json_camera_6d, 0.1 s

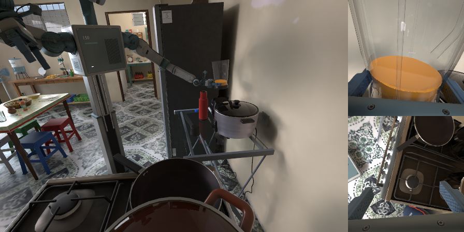R -460 -182 555, 46 86 24, 34 8 -94, 110. L 397 -274 1365, 89 14 -43, -45 33 -83, 104. Camera 1422, -6 -91 -42
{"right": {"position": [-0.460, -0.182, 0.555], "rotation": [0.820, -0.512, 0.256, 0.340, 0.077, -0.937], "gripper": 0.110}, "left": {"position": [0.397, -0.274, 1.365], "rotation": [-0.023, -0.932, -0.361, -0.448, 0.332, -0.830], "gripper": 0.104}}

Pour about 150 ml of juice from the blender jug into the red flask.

{"right": {"position": [-0.461, -0.182, 0.554], "rotation": [0.819, -0.514, 0.255, 0.340, 0.077, -0.937], "gripper": 0.110}, "left": {"position": [0.361, -0.295, 1.296], "rotation": [-0.061, -0.971, -0.233, -0.524, 0.230, -0.820], "gripper": 0.094}}
